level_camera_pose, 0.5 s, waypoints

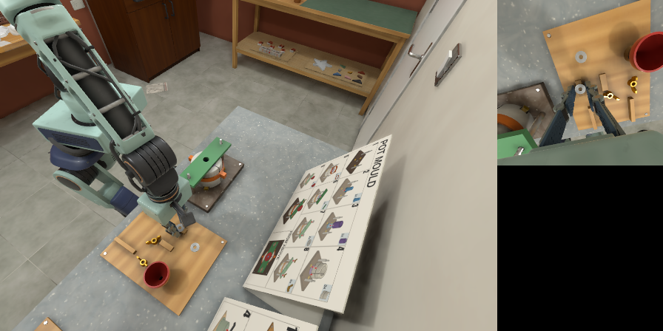R -153 599 251, 0 100 0, -50 0 -87, 25. Base. Camera 1482, 5 79 61, 100 -6 0
R462650313500600500450500413025 B500500500

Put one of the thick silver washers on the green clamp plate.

R462644313499600500450500413018 B501500500
